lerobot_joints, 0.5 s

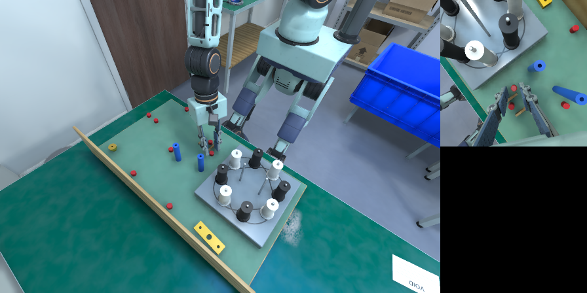R joints 29 49 22 119 -22 14 -61, 451 -16 51, 8 19 -98, 93 -37 0, 30. Torso joints 308. Base. Camera 760 233 589, -49 -34 -80, -63 77 6
{"j1.pos": 29.3, "j2.pos": 48.7, "j3.pos": 22.4, "j4.pos": 119.3, "j5.pos": -22.4, "j6.pos": 13.6, "j7.pos": -60.6, "grip.pos": 22, "t1.pos": 307.8, "forward.pos": 0.0, "left.pos": 0.0, "turn_left.pos": 0.0}

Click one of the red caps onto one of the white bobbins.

{"j1.pos": 28.2, "j2.pos": 50.6, "j3.pos": 21.1, "j4.pos": 118.6, "j5.pos": -22.9, "j6.pos": 12.0, "j7.pos": -60.3, "grip.pos": 22, "t1.pos": 307.9, "forward.pos": -0.1, "left.pos": -0.1, "turn_left.pos": 0.0}
